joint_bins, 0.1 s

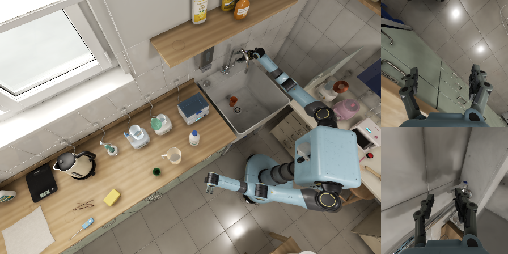R joints 47 54 50 36 -61 -88, 583 -792 467, 59 -39 -71, -58 41 -71, 48. L joints 53 0 59 0 -113 0, 611 241 341, -5 0 -100, 0 100 0, 104. Torso joints 436. Camera 721 399 1747, 8 -36 -93, -98 -21 0

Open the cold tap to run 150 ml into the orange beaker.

128 127 126 128 129 127 118 128 128 128 128 128 128 255 128
